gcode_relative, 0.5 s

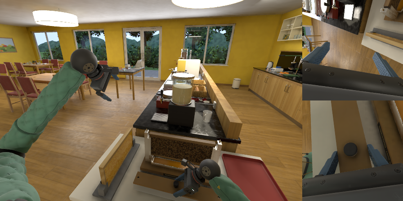R 604 234 818, -23 60 -76, 93 36 -1, 72. L 548 594 1298, 69 21 -69, -66 -20 -73, 110. Camera 136 61 1488, 76 54 -37, 58 -81 0

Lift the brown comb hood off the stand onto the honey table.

T1 G91 G1 X0.5 Y-0.2 Z-4.4 A0.0 B0.0 C0.0 S61.7
T2 G91 G1 X-0.6 Y-0.6 Z-2.4 A-1.0 B0.4 C0.9 S110.0
